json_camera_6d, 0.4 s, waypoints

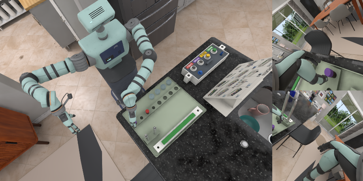R -336 185 759, 14 42 90, 44 79 -43, 81, tips 13 -10 103, 18 89 104, 3 90 105. L -16 199 891, 14 42 90, -16 -89 44, 42, tips 13 -12 105, 21 -66 105, 6 -67 105. Base. Camera 1904, -13 -42 -90
{"right": {"position": [-0.336, 0.185, 0.759], "rotation": [0.890, -0.450, 0.076, 0.436, 0.788, -0.434], "gripper": 0.081, "thumb": [0.013, -0.010, 0.103], "index": [0.018, 0.089, 0.104], "middle": [0.003, 0.090, 0.105]}, "left": {"position": [-0.016, 0.199, 0.891], "rotation": [-0.978, 0.202, 0.056, -0.158, -0.886, 0.436], "gripper": 0.042, "thumb": [0.013, -0.012, 0.105], "index": [0.021, -0.066, 0.105], "middle": [0.006, -0.067, 0.105]}, "base": [0.000, 0.000, 0.000]}

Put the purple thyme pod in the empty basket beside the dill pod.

{"right": {"position": [-0.336, 0.185, 0.759], "rotation": [0.883, -0.462, 0.082, 0.449, 0.781, -0.434], "gripper": 0.081, "thumb": [0.013, -0.010, 0.103], "index": [0.018, 0.089, 0.104], "middle": [0.003, 0.090, 0.105]}, "left": {"position": [-0.013, 0.208, 0.912], "rotation": [-0.978, 0.202, 0.056, -0.158, -0.886, 0.436], "gripper": 0.030, "thumb": [0.012, -0.018, 0.105], "index": [0.020, -0.060, 0.105], "middle": [0.006, -0.061, 0.105]}, "base": [0.001, 0.000, -0.001]}
